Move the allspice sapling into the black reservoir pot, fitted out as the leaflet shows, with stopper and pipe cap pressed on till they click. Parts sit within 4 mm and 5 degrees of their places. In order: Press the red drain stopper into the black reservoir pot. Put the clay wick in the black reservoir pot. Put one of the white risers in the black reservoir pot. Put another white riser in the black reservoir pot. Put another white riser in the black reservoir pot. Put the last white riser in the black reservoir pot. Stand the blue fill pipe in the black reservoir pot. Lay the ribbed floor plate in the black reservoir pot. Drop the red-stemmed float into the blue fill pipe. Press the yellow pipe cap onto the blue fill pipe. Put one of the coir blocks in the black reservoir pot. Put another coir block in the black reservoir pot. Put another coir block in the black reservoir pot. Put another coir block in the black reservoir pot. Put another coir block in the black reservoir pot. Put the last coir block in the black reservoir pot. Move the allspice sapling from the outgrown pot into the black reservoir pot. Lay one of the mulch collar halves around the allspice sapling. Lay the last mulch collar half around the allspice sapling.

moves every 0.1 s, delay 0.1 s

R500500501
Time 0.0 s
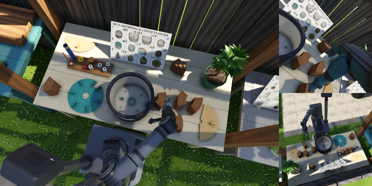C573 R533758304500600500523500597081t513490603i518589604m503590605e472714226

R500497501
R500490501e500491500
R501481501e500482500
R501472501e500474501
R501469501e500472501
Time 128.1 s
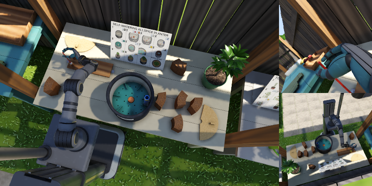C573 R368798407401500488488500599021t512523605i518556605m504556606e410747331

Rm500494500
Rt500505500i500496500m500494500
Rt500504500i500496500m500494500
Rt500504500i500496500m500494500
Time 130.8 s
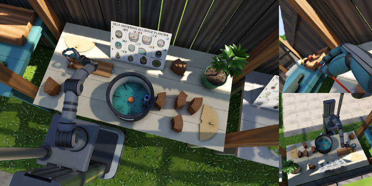C573 R368794407401499488488500599002t513532604i517545605m504546605e410744330

R510441496500501500500
R523441492500503500500
R537448487500505500500e507455479
R551459483500508500500e511461478
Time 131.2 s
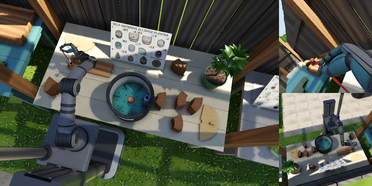C573 R374776405400500491491500600002t513532604i517545605m504546605e411728324

R559469480500510500500e513468479
R564476479500512500500
R565479478501512500500
R565480478501512500500
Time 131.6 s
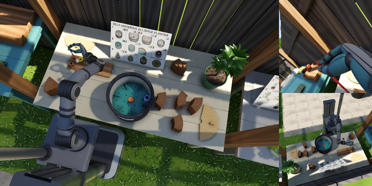C573 R394766399400500504504500600002t513532604i517545605m504546605e416718317

R565481477500512500500
R564481477500513500500
R564480476500513501500
R563480474500513501500
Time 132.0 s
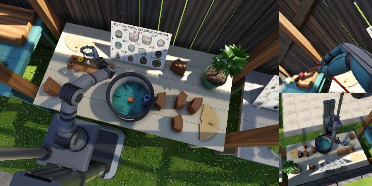C573 R416760393402500519519500598002t513532604i517545605m504546605e422712310

R562480473500513500500
R561480471500513500500
R560480469500513500500t500508497e508490483
R560480467500513500500
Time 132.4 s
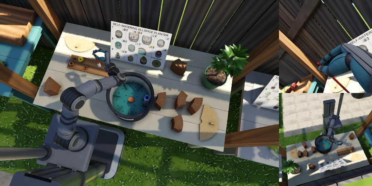C573 R437754384406500534534500594002t513532604i517545605m504546605e425708303

R559480466500513500500
R558480465500513500500
R556480463500513500500
R555481461500513500500
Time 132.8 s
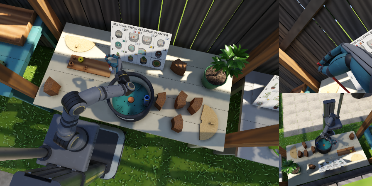C573 R456747373412500548548500588002t512531604i517545605m504546605e428705298

R554480460500513500500
R553480458500513500500
R552480457501513500500
R551481456501513500500
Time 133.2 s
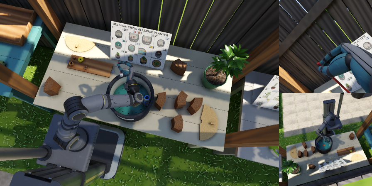C573 R475740360420500560560500580002t512531604i517545605m504546605e431704292

R550481455500513500500
R549481455500513500500
R549481455500513500500
R550483455500512500500e516506493
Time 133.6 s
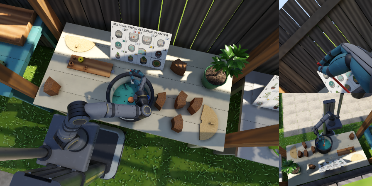C573 R492734346430500572572500570002t512531604i517545605m504546605e435704288

R550488456500511500500e520511494
R544505461500509500500e526517497
R536524468500507501500
R523535479
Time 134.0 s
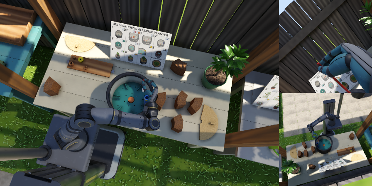C573 R507734333438500579579500562002t512531604i517545605m504546605e443709286

R512535490
R504524497
hold
hold
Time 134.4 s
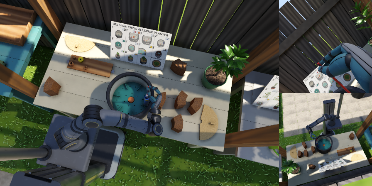C573 R511743330440500580580500560002t512531604i517545605m504546605e448713287

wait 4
R499500501
hold
hold
R500500501
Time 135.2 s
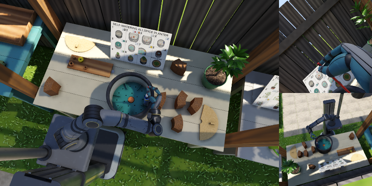C573 R510744330440500580580500560002t512531604i517545605m504546605e448713287

hold
R500500501
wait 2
R500503498
R500506496
R500506496
hold
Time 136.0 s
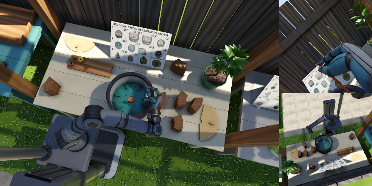C573 R511745329440500580580500560002t512531604i517545605m504546605e448713287

R500501500
hold
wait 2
R500502500
R500504500
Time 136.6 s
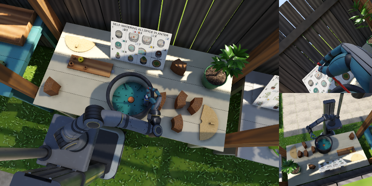C573 R511746329440500580580500560002t512531604i517545605m504546605e449714287

R500506500
R500507501
R500508501
R500508501
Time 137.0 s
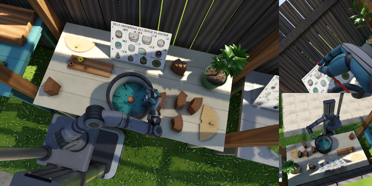C573 R511748329440500580580500560002t512531604i517545605m504546605e449715287

R500507500
R500506500
hold
R500502501
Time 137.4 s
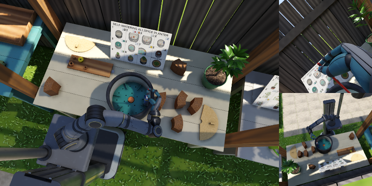C573 R511750329440500580580500560002t512531604i517545605m504546605e450716287

hold
hold
hold
R500511501
R500523502
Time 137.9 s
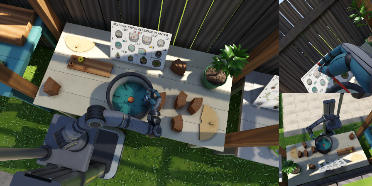C573 R511751329440500580580500560002t512531604i517545605m504546605e451716287

R500535504
R500540504
R499545504e515525507
R500548502e516528507
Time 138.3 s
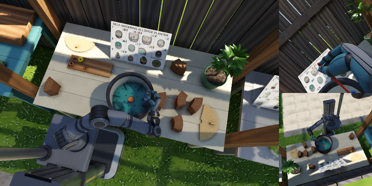C573 R511763330440500580580500560002t512531604i517545605m504546605e455722289

R499552502e517532506
R500554501e517534503
R499549501e515532502
R500540500
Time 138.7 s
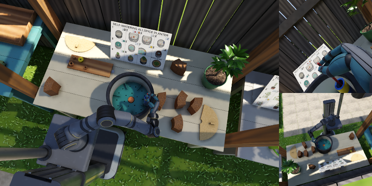C573 R511781330440500580580500560002t512531604i517545605m504546605e460733290

R500529500
R500521500
hold
R499505501
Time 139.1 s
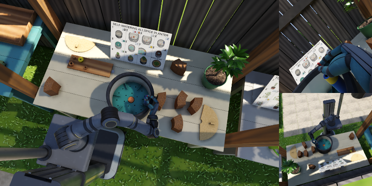C573 R511789330440500580580500560002t512531604i517545605m504546605e463738290

hold
Rt501507498i500494497m500495498
hold
R500500500
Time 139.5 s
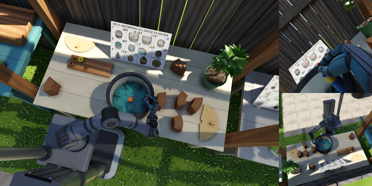C573 R511789330440500580580500560002t512531604i518545604m504545605e462738290

Rt500504499i500497499m500498499
Rt500501499i500501500m500501500
Rt500500499i500502500m500502500
Rt500499499i500502500m500503500
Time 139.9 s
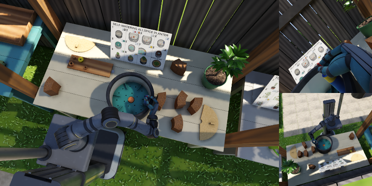C573 R511789330440500580580500560004t512530604i518546605m504546605e463739290

Rt500498500i500502500m500503500
Rt500497500i500503500m500503500
Rt500494501i500508501m500507501
Rt500495501
